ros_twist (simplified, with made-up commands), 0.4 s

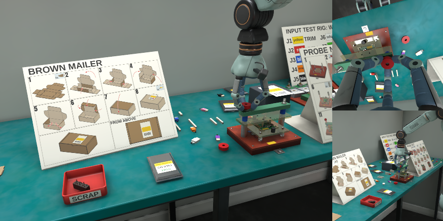R 380 74 131, 0 0 -100, 66 75 0, 23, tips 0 -20 146, 17 10 146, -16 10 146. Base. Camera -232 486 424, 89 -24 -39, -28 -96 -5

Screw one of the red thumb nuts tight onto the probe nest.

twist: {linear: {x: 0.001, y: 0.001, z: 0.000}, angular: {x: 0.00, y: 0.00, z: -2.23}}
gripper: {position: 0.008}
thumb: {thumb_x: 0.000, thumb_y: 0.000, thumb_z: 0.000}
index: {index_x: 0.000, index_y: 0.000, index_z: 0.000}
middle: {middle_x: 0.000, middle_y: 0.000, middle_z: 0.000}
cmd_vel: {linear: {x: 0.000, y: 0.000}, angular: {z: 0.000}}
